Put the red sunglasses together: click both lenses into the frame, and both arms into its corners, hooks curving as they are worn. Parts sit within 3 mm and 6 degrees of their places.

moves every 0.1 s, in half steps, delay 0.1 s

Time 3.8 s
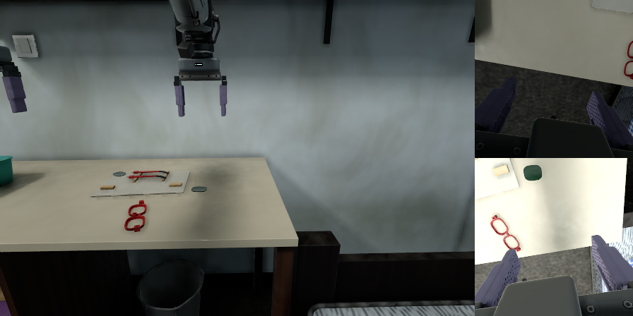C517 R476524402500600500600500502094e481463312 L366518382500600500600500502094e361471291

hold
B503500497
B510499489
B519498478
B529497467
B538496456
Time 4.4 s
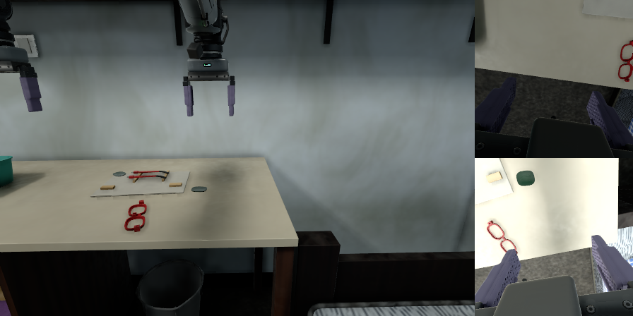C517 R486524406500600500600500496094e485463316 L375518392500600500600500496094e364471303

B545495447
B552494440
B558492434
B562491429
B564491425
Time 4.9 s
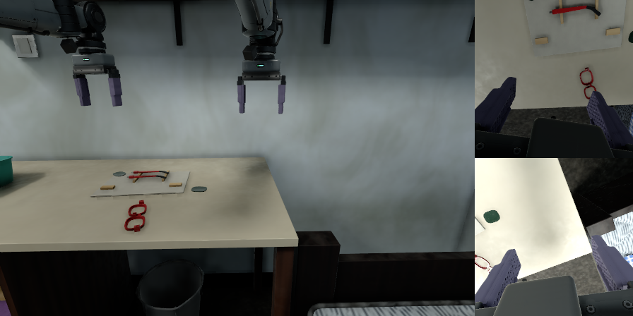C517 R519524416500600500597500475094e497464326 L407518426500600500597500475094e376471335

B566491424
B566491423
B564491425
B562491428
B558492433
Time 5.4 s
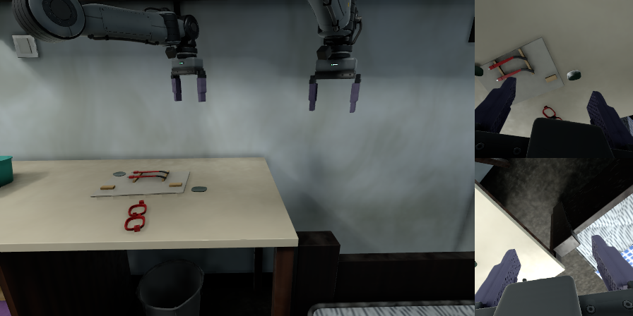C517 R567523417500600500585500448094e521463337 L464518459500600500585500448094e407471381

B552493439
B546494447
B538496456
B530497465
B521498476
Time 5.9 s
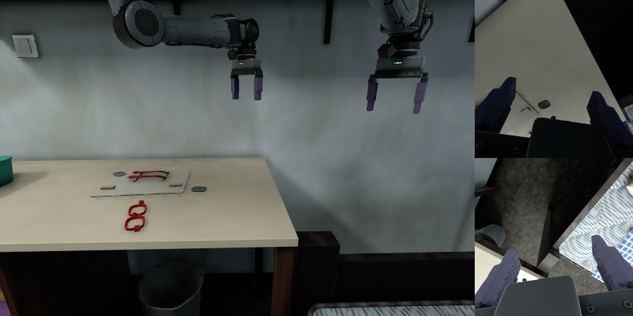C517 R602523409500600500573500431094e540463341 L509518471500600500573500431094e440471409

B511499487
hold
hold
hold
hold
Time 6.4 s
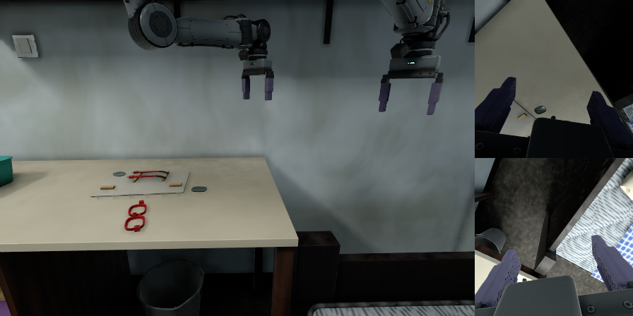C517 R606524406500600500570500429094e544463341 L515518472500600500570500429094e447471414

hold
hold
hold
L498504502502502500500
L492514506508506502500
L482528508516514504500
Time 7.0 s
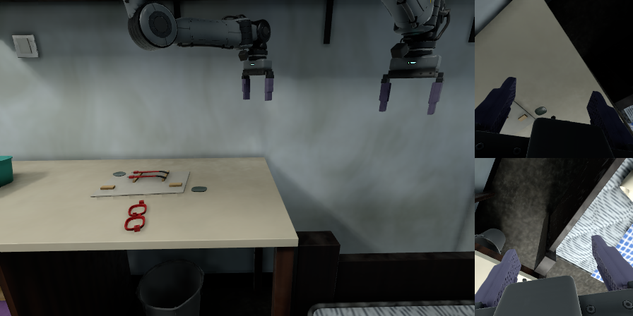C517 R606524407500600500570500429094e544463341 L515519473500600501569501428094e447471414

L476542506524524504500
L468558498526532504500
L460574480524540504500e410500517
L451586451516548502500e400494521
L435596421506552502500e394486521
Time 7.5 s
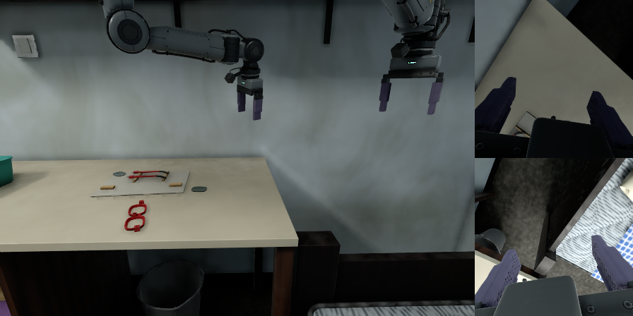C517 R606524407500600500570500429094e544463341 L507534470499597523545521413094e429472418

L415602395494552502500e396478519
L397598377484548504500e404474517
L383584373476542506500e414470515
L383566381474534508500e430470513
L397546401476524510500e448474511
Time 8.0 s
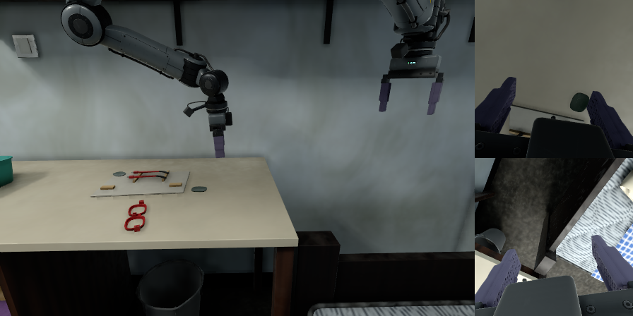C517 R606524407500600500570500429094e544463341 L477561437503600509500509400094e398464424

L427526433482516508500e468484508
L462510468490508504500e484492502
L490502490
hold
hold
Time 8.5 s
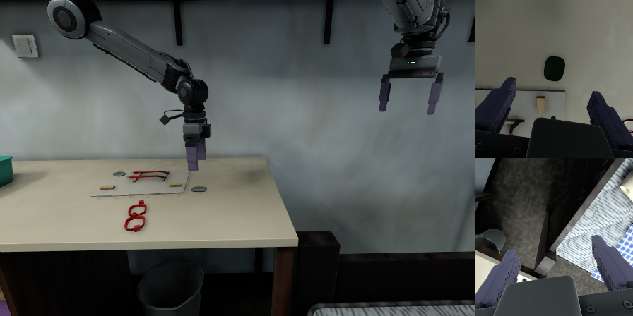C517 R606524407500600500570500429094e544463341 L467565427500600500492500400094e394461425

hold
L500520500500500500460
L500540500500498500460
L502558500500498500460
L500570500
L500566500
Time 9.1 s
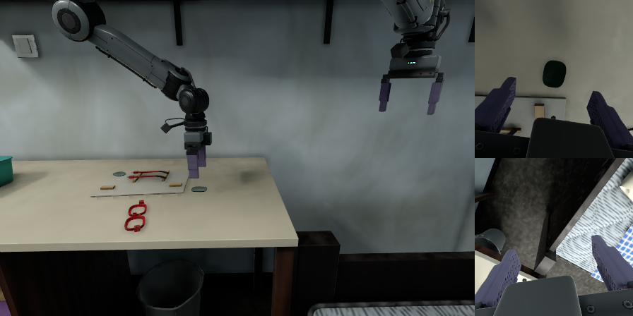C517 R606524407500600500570500429094e544463341 L467575428499600500493500400089e400464425

L500556500500500500471
L500536500
L500520500
hold
hold
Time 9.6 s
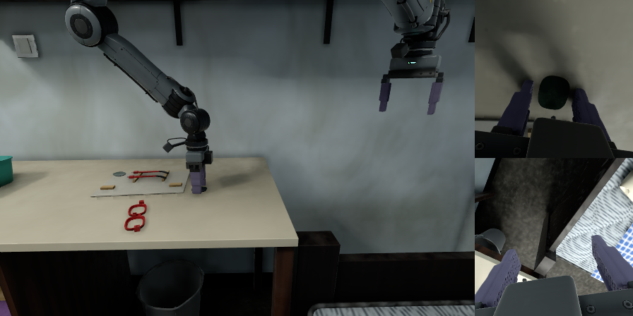C517 R606524407500600500570500429094e544463341 L467586427500600500493500400053e405466424

hold
hold
L500500500500500500497
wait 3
L500500500500500500497
hold
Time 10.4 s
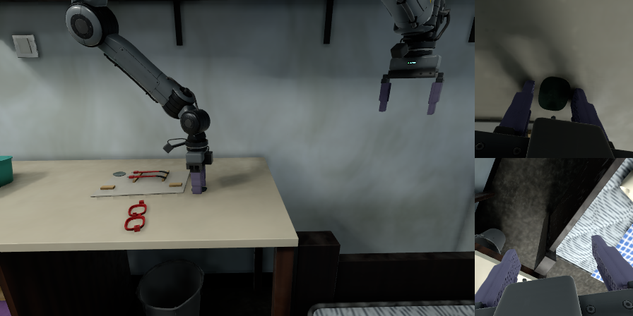C517 R606524407500600500570500429094e544463341 L467586428500600500493500400049e405467424

L500500500500500500497
hold
L500500500500500500497
hold
L500500500500500500497
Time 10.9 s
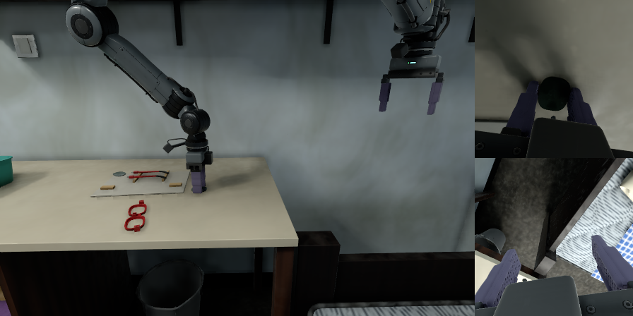C517 R606524407500600500570500429094e544463341 L467586428500600500493500400041e405467424

hold
L500500500500500500497
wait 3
L500490500
L498476498500498500500
L490466492500486500500
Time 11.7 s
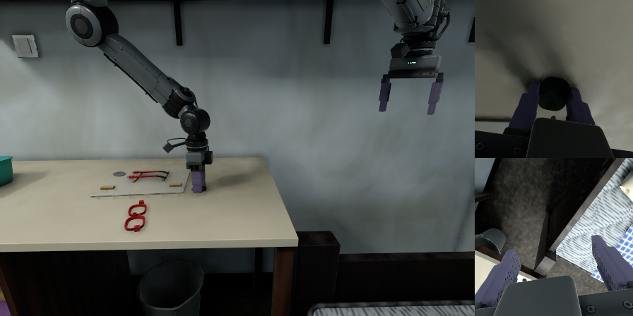C517 R606524407500600500570500429094e544463341 L467585427500600500493500400037e404466424

L482462484500472500500
L468470470500452500500
L456482459500432500500
L447492449500420500500
L445494447500416500500
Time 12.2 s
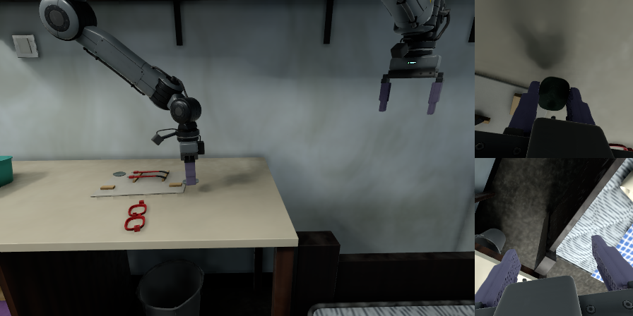C517 R606524407500600500570500429094e544463341 L458577420500600500537500407037e389463412

L443496449500414500500
L445496449502414500500e457478425
L445496447502414500500e463476424
L445496447500414500500
L445496447500414500500
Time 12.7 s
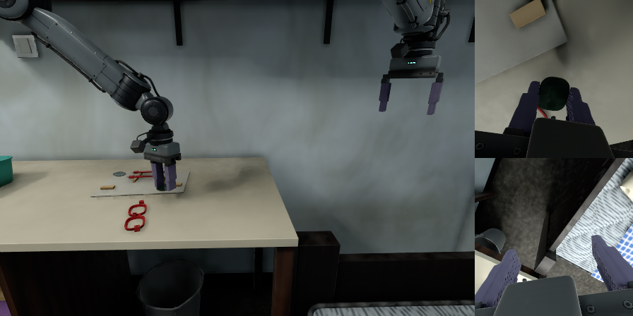C517 R606524407500600500570500429094e544464341 L443575405500600500594500465037e378457389

L445498451502418500500
L454504459502432500500
L468512470500450500500
L482516484500472500500
L492514494500490500500
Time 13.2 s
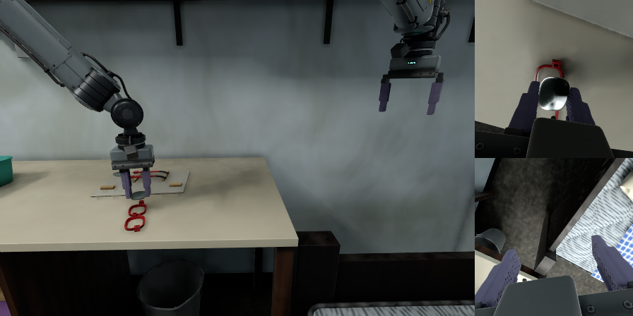C517 R606524407500600500570500429094e544464341 L431577394500600500596500527037e378452371

hold
L502502500500500500500
hold
hold
L500510498
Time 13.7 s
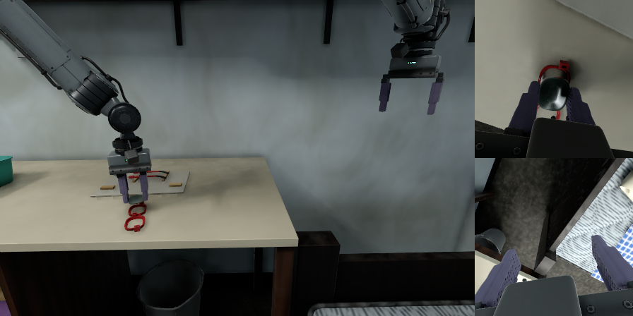C517 R606524407500600500570500429094e544464341 L430578394500600500595500530037e379452371

L500518498500502500500
L502522500e510512512
L502524500
L500518500
L500512500500500500507
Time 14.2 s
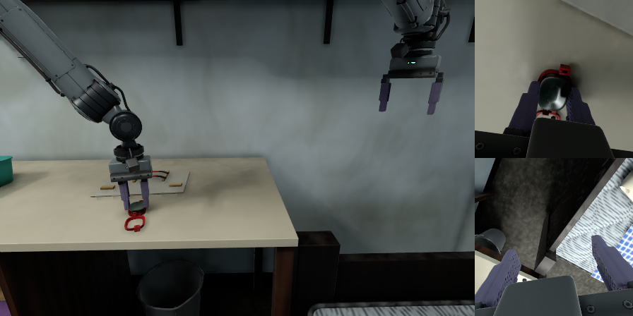C517 R606524407500600500570500429094e544463341 L430583394500600500596500529037e381455373

L500506500
hold
hold
hold
hold
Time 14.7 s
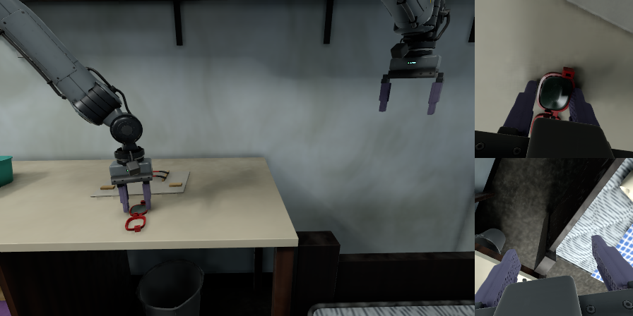C517 R606524407500600500570500429094e544463341 L431584394500600500596500529044e382455373

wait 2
L502498500
L506496500500500500460
L506496500500500500460
L502498500500500500460
hold
L500500500500500500460
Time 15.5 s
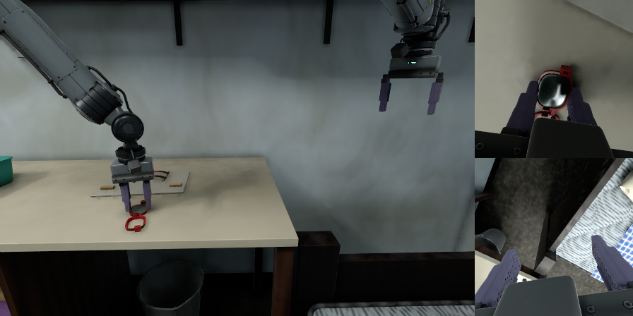C517 R606524407500600500570500429094e544463341 L431584394500600500596500529033e382455373

hold
hold
hold
hold
L500506500
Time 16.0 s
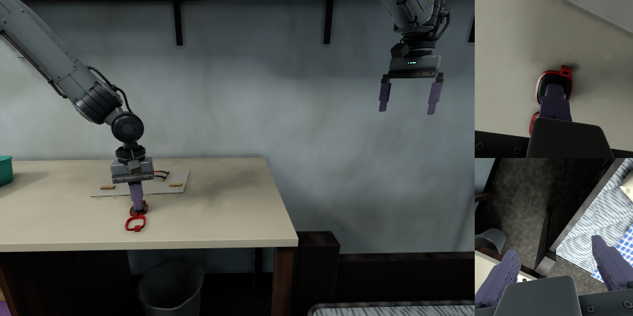C517 R606524407500600500570500429094e544463341 L431584394500600500596500529000e382455373

L500510500
hold
hold
L500510500
L500516500
L500524500
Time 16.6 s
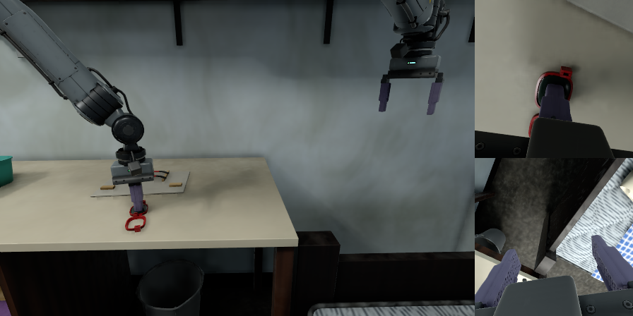C517 R606524407500600500570500429094e544463341 L431585394500600500596500529000e383456373

L500530500
hold
L500528500
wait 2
L500518500
L500504500
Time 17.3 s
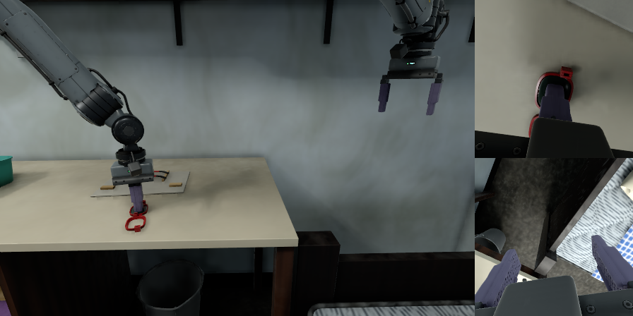C517 R606524407500600500570500429094e544463341 L431585394500600500596500529000e383456373

L498478504
L492454512500498500540
L476452534500492500540e466470500
L461464556500486500540e472476504
L449480579500480500540e482488508
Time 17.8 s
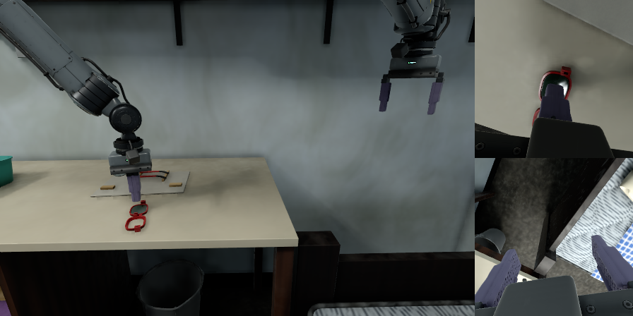C517 R606524406500600500570500429094e544463341 L428576399500600500594500533000e377451372

L439492593500476500540e492498514
L433498601500474500537e498506520
L431498601500472500500e502512526
L433498601500474500500e504514534
L433498601500474500500e506516542
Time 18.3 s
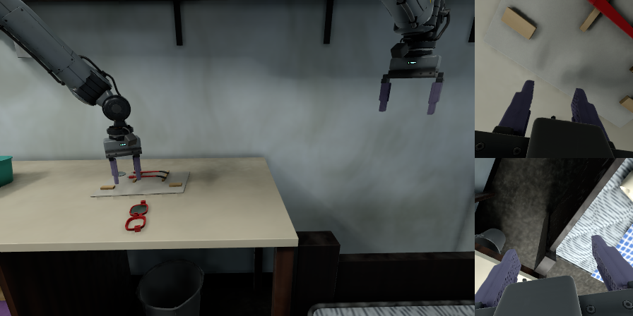C517 R606524407500600500570500429094e544464341 L410574425500600500584500554052e376452379

L433496603500474500500e507518550
L433496601500474500500e507518558
L435498595500476500500
L441498587500478500500
L457498566500484500500
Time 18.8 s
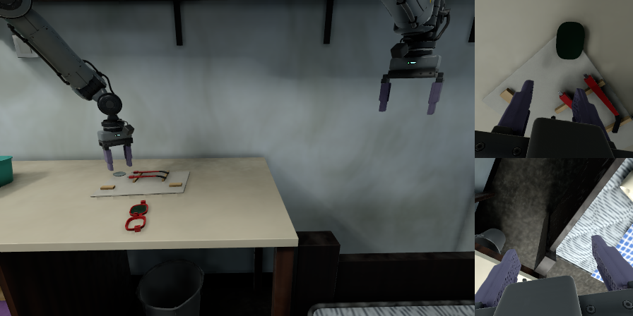C517 R606524407500600500570500429094e544464341 L393573450500600500570500572052e378456391

L474498542500490500500
L486500518500494502500
hold
hold
L500500500
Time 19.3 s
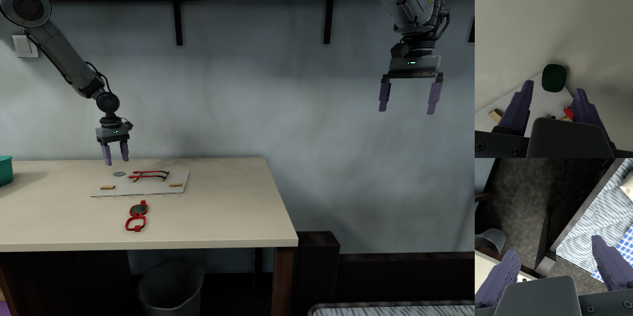C517 R606524407500600500570500429094e544464341 L386573460500600500563500578052e379458399

L500504500
L500516500500498500500
L502532500502496500500
L502544500502496500500
L502546500500496500500
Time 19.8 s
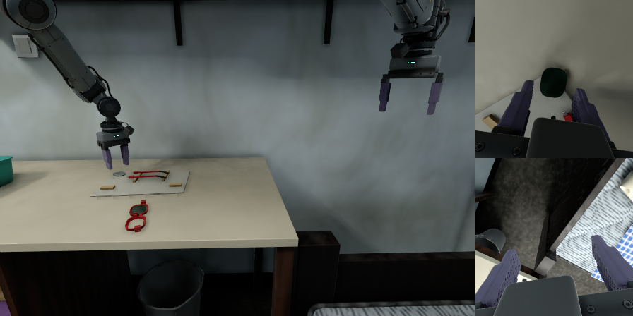C517 R606524407500600500570500429094e544464341 L387578460500600500561500579052e381459401

L500532502
L500518500
hold
hold
L500500500500500500497
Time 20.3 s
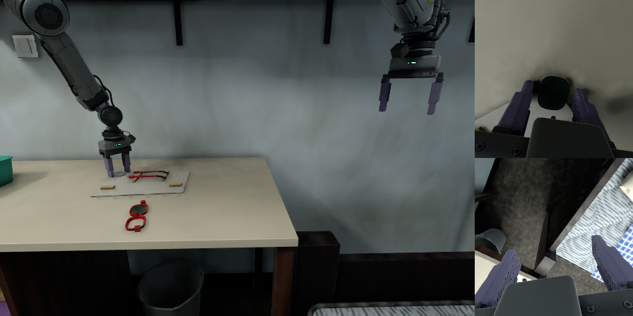C517 R606524407500600500570500429094e544464341 L387584460500600500560500580052e385462405

hold
hold
L500500500500500500497
hold
L500500500500500500497
hold
